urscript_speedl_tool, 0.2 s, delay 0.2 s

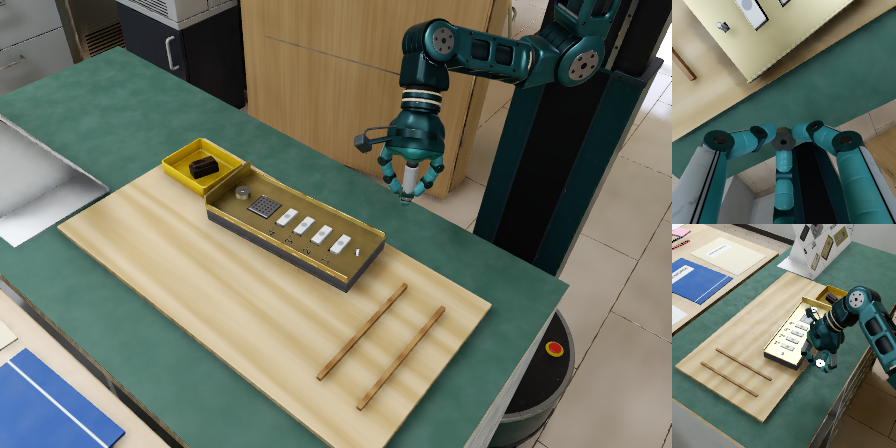R 146 648 740, 0 100 0, 15 0 99, 21, tips 0 -18 152, 16 9 152, -16 9 152. Base. Camera 1591, 3 70 71, 100 -4 0

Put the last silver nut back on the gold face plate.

speedl(in_tool([0.095, -0.165, -0.002, -0.01, 0.00, 0.02]), a=5)
rq_move(245)
set_thumb([0.000, 0.000, 0.000])
set_index([0.000, -0.005, 0.000])
set_middle([0.000, 0.000, 0.000])
set_base([0.000, 0.000, 0.00])
